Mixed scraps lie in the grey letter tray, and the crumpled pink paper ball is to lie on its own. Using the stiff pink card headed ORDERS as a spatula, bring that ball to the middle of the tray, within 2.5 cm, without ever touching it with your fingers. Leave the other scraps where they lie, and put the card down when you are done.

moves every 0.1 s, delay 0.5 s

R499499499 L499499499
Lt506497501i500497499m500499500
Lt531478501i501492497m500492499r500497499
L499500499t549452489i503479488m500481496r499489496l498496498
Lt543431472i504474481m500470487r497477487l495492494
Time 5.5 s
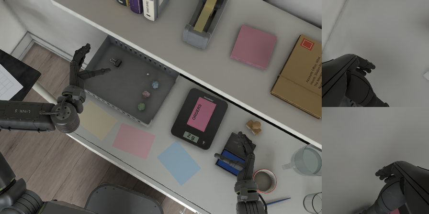C574 R549752292435520573575507566081t513490603i518589604m503590605r489590602l476588586e560795190 L450730351574524563565498424081t513510603i518411604m503411605r489410602l476412586e360724302

Lt510425460i504477481m500471483r496474483l492487488
Lt488446469m500485489l492488488
Li501496496m500492493r499492493l495494494
Lt490492496i499500500m500498498r500497497l497497497
Lt495505505i494520515m500515510r500508507l499501501
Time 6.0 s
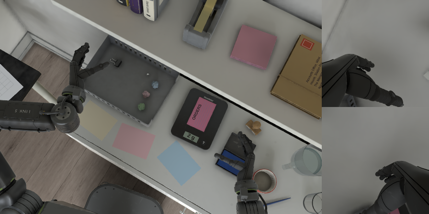C574 R549752292435520573575507566081t513490603i518589604m503590605r489590602l476588586e560795190 L451730351574524563565498424071t553481600i519397598m503397603r489403600l475411585e360724302

Lt493517510i492549523m500561514r502546517l502519510
Lt485529509i494566516m501584486r505578498l509553506
Lt475536501i498552505m502568462r506573465l513563481
Lt477532496i500529498r503541458l510544464
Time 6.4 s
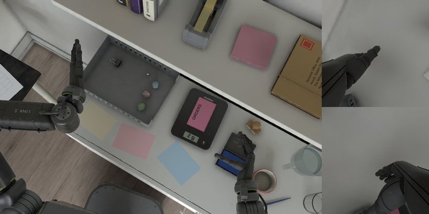C574 R549752292435520573575507566081t513490603i518589604m503590605r489590602l476588586e560795190 L450731352574524563565498424025t552416564i522383585m503374589r486380584l468401576e360724302

Lt484519495i500511498r501510474l507516469
Lt493508496i500503499m500501495
Lt497502498i500502499m500500498r500500495l501500496
L500500500t499501499i500503499l500500498
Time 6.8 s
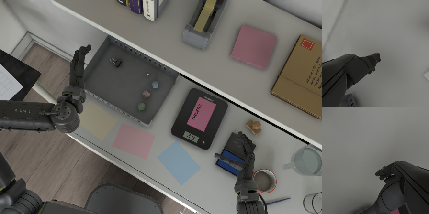C574 R549752292435520573575507566081t513490603i518589604m503590605r489590602l476588586e560795190 L450731352574524563565498424000t539436574i514438608m504448592r490444595l474438587e360724302

L507502503502502503500t499501499
L519507508504505508500t499501499e515505511
L535514514506509514500t499501499e526511520
L552523519509513520500e537520528
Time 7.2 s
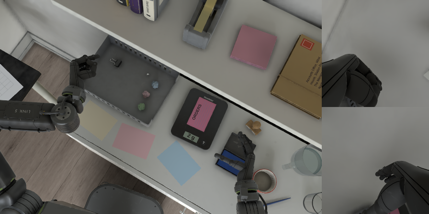C574 R549752292435520573575507566081t513490603i518589604m503590605r489590602l476588586e560795190 L451731351574524563565498424000t520461569i514456606m505464564r491466559l481468552e360724302

L568534521512517526500t499500499e549530533
L581548520515521530500i500499500e558543535
L590563516517523533500e566556533
L595577508519524534500e571569527
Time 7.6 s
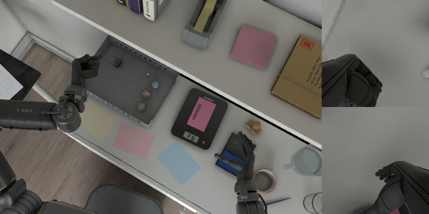C574 R549752291435520573575507565081t513490603i518589604m503590605r489590602l476588586e560795190 L454732353575526561563503422000t519463568i514460605m505463563r491467555l481468550e364725305

L596590498521524535500i500499501e574583518
L593600487522524535500i500499500e573591505
L585606476522523533500e569597491
L575608465522521531500i500499500e563596477
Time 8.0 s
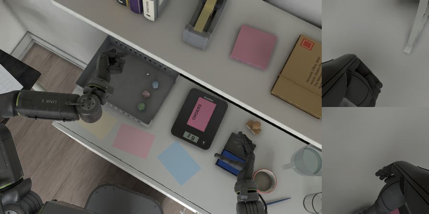C574 R549752292435520573575507565081t513490603i518589604m503590605r489590602l476588586e560795190 L473742359576539552546525415000t518463568i515460604m505463563r491467555l481468550e376732313

L564603458520519528500i500501500e555590466
L553594453518516526500e548578459
L541582454516514522500i500501500e539565458
L530567458513511518500i500499500e530550461
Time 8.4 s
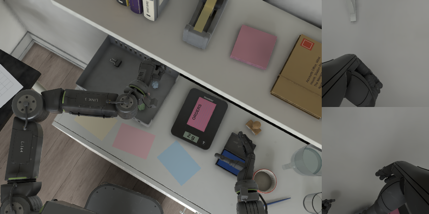C574 R549752292435520573575507565081t513490603i518589604m503590605r489590602l476588586e560795190 L505770360569558543506555417000t518463567i515461604m505463563r491467555l481468550e400756320

L520550466509508514500e521535468
L512530477505505509500e514520479
L505514488e507510489
Li500499501
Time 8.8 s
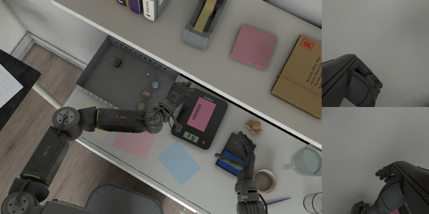C574 R549752292435520573575507565081t513490603i518589604m503590605r489590602l476588586e560795190 L530808347555571544464568436000t518463567i515461604m505463563r491467555l481468550e422791308

hold
hold
Li499498501
Li499499500
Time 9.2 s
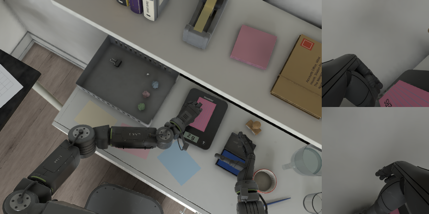C574 R549752291435520573575507565081t513490603i518589604m503590605r489590602l476588586e560795190 L536824337548574547449567446000t518463567i515462604m505463563r491467555l481468550e427800300

hold
L498498499
hold
Li500499500
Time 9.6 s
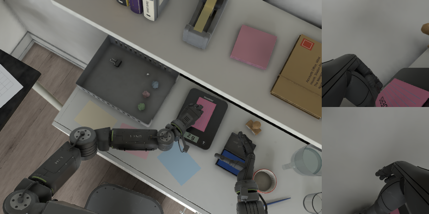C574 R549752292435520573575507566081t513490603i518589604m503590605r489590602l476588586e560795190 L537825336547575547447566447000t518463567i515460604m505463563r491467555l481468550e428801299

L498499499
Li500499500
Li499497501
hold
